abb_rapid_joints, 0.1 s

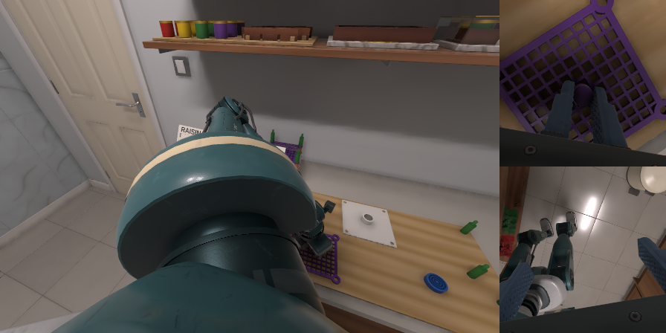R joints 10 131 22 115 -38 97 -147, 284 -304 478, 0 0 -100, 0 -100 0, 110. L joints 58 83 -104 131 -150 55 84, 311 342 31, 33 7 -94, 23 -97 1, 19. Torso joints 487. Base. Head 77 38. Camera 49 84 588, 18 77 -62, 97 -22 0
T_ROB_R: MoveAbsJ [10.3,131.3,22.2,115.3,-38.4,97.2,-146.5], vmax, fine, tool0;
T_ROB_R: g_MoveTo 110.0;
T_ROB_L: MoveAbsJ [58.0,83.1,-104.3,130.6,-149.6,55.1,83.9], vmax, fine, tool0;
T_ROB_L: g_MoveTo 18.6;
Set_torso [487.5];
Set_base [0.0,0.0,0.0];
Set_head [77.1,38.0];

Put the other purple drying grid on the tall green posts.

T_ROB_R: MoveAbsJ [10.4,131.2,22.2,115.3,-38.5,97.2,-146.5], vmax, fine, tool0;
T_ROB_L: MoveAbsJ [58.8,84.3,-103.5,132.1,-148.0,56.1,82.6], vmax, fine, tool0;
T_ROB_L: g_MoveTo 0.0;
Set_head [77.0,38.0];
